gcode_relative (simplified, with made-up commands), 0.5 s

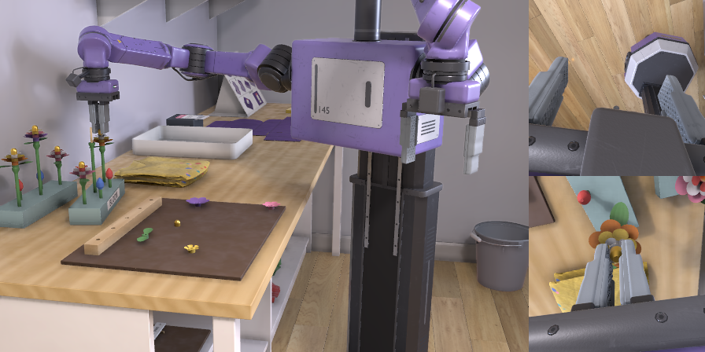R 430 -542 183, 0 0 -100, 47 -88 0, 12. L 455 401 254, 0 0 -100, 0 -100 0, 94. Base. Camera 1353 845 484, -72 -64 -26, -67 74 0

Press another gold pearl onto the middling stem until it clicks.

T1 G91 G1 X-0.3 Y0.4 Z-6.5 A0.0 B0.0 C0.0 S7.2
